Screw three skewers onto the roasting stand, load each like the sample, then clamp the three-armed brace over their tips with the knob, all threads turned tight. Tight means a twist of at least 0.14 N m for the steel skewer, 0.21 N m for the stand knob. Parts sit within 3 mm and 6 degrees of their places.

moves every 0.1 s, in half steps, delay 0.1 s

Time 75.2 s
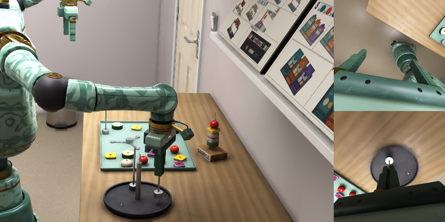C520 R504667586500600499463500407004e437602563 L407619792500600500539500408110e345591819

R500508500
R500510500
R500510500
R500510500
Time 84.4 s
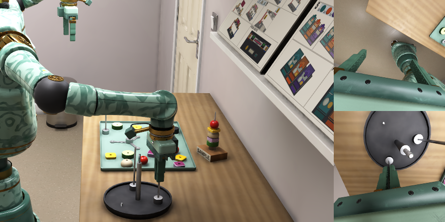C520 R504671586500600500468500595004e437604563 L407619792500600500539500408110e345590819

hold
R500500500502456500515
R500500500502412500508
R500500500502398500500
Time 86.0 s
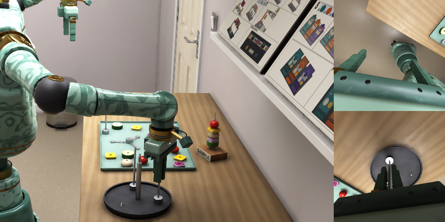C520 R504672586500600500476500403012e437604563 L407619792500600500539500408110e345590819

R498498498500398498500
R500500500500398498500
R500500500500398498500
R500500500500398500500
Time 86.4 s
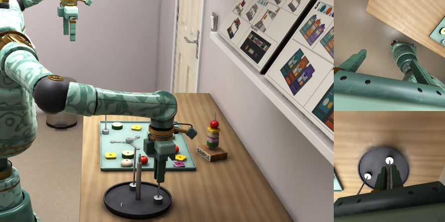C520 R504672586500600501543500410012e437604563 L407619792500600500539500408110e345590819

R500498500500398500500
R500498500500398498500
R498500500500400498500
R498500500500398498500
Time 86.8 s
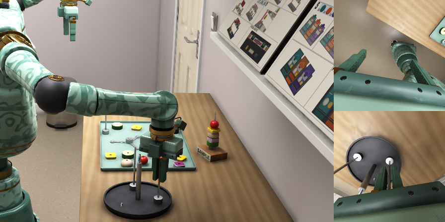C520 R504672586500600501594500466012e437604563 L407619792500600500539500408110e345590819

R500498500500398498500
R500498500500398498500
R500500500500398498500
R500500500500400500500
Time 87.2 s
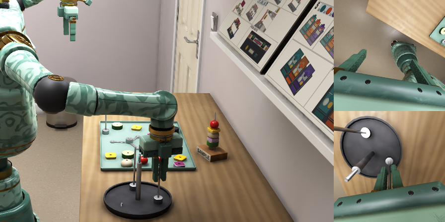C520 R504672586500600501590499543012e437604563 L407619792500600500539500408110e345590819

R500498500498404500500
R500498500500438498500
R498500500500482500488
R498500498500538500500
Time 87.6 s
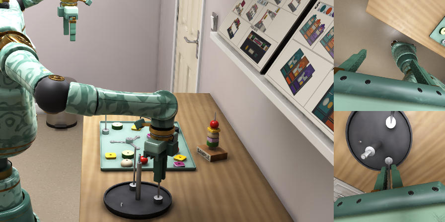C520 R504671586500600501545499589012e437604563 L407619792500600500539500408110e345590819

R500500500500582502500
R500500500500600502500e502494500
R500500500502604500500
R500500500502604500500
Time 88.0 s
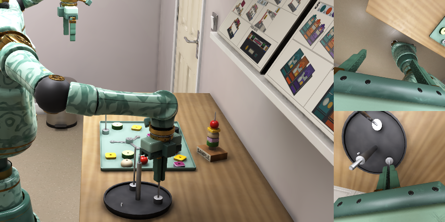C520 R504672586500600500583500556004e437603563 L407619792500600500539500408110e345590819

R500500500502604500500
R500500500502602500500
R498500500502602500500
R498500500502602500500
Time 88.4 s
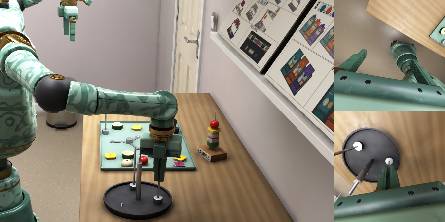C520 R504672586500600500598500480004e437603563 L407619792500600500539500408110e345590819

R498500500502602502500
R498500500502602502500
R498500500502604502500
R498500500502602502500
